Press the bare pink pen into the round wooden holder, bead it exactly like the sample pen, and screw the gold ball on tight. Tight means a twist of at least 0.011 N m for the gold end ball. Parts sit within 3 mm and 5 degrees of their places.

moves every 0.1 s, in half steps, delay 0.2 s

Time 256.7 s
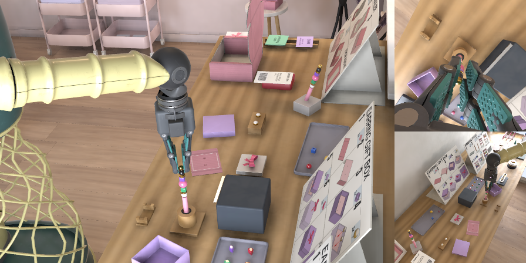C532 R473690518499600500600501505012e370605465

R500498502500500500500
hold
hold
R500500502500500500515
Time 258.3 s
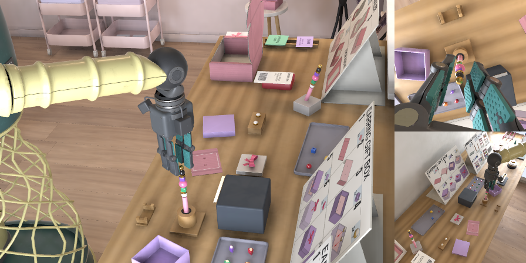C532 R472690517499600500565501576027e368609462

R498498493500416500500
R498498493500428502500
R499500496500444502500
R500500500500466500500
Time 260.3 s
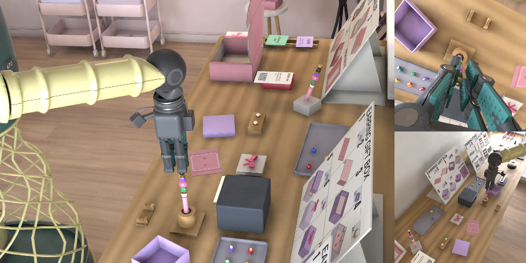C532 R471690516499600500518500598012e367611461

R501500502500536500500
R501500502500536500500
R501500504500536500500
R501500504500536500500
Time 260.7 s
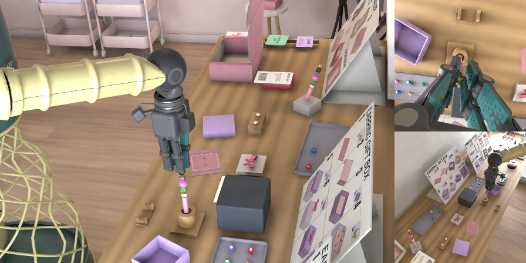C532 R471690517499600500548501588012e368610462

R501500502500538500500
R501500502500536500500
R501500502498536500500
R501500502498536500500
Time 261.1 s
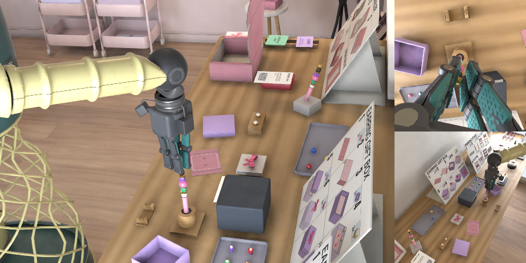C532 R472690517499600500569500573012e368609463

R501500502500536498500e502502500
R501500502500536498500
R501500502500536500500
R503500503500538500500
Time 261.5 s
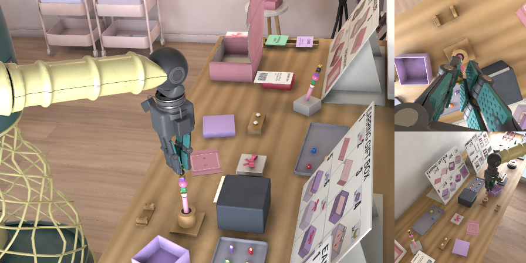C532 R472690518500600500586500551012e369608463

R503500503500538500500
R501500502500536500500
R502500500500534500500
R502500500500530500500
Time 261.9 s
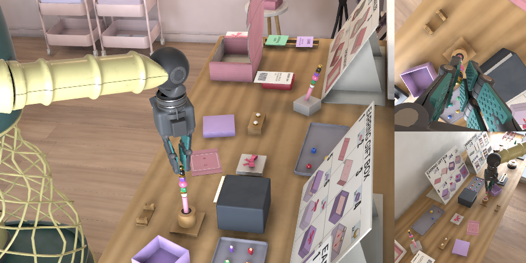C532 R473690518500600500598500521012e370607464

R501500502500524500500
R500500502500518500500
R500498500
hold
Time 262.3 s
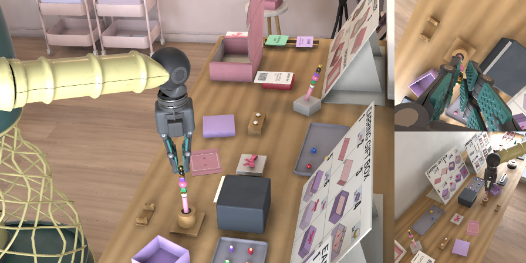C532 R473690518500600500600500502012e370606464

hold
R500498502498500500514
hold
hold
hold
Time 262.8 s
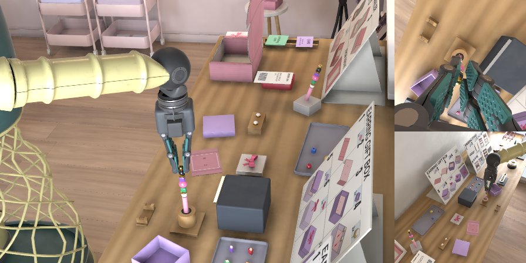C532 R473690518500600500600500501012e370606465

R500500502500498500500
R498500501500482500500
R496498501500464500500
R496498499500444502500
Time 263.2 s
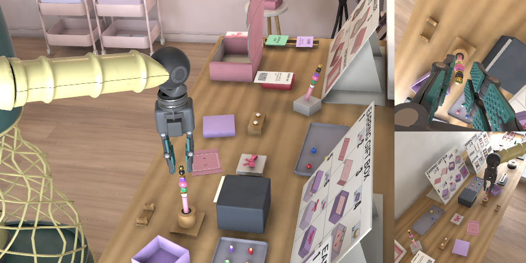C532 R473690518500600500600500501026e370605465

R494498499500428502500
R494500499502416500500e492520490
R493500496502410500500
R495500495500408502500
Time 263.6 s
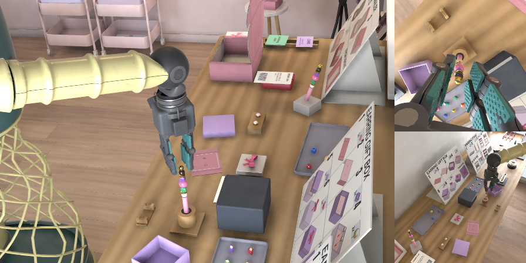C532 R472690518500600499591501541026e369607464

R497498495500408502500
R497498495500412500500
R498500493500422500500
R498500493500438500500
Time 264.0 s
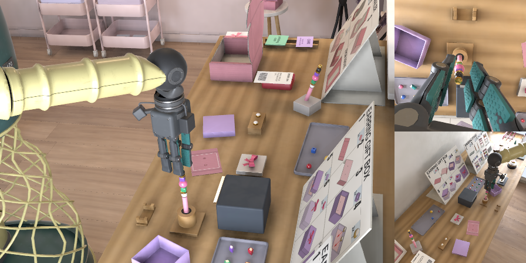C532 R471690517499600500543500590026e368610462

R500500498500454500500
R500500500500474500500
R500498502
hold
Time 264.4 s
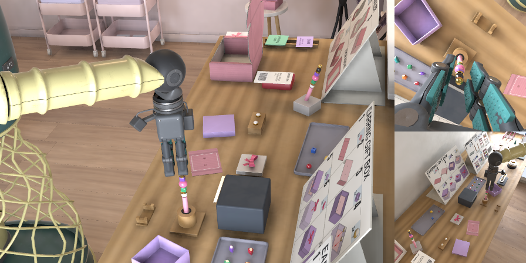C532 R471690515500600500492500600026e367612461

hold
hold
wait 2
R501500502500500500485
hold
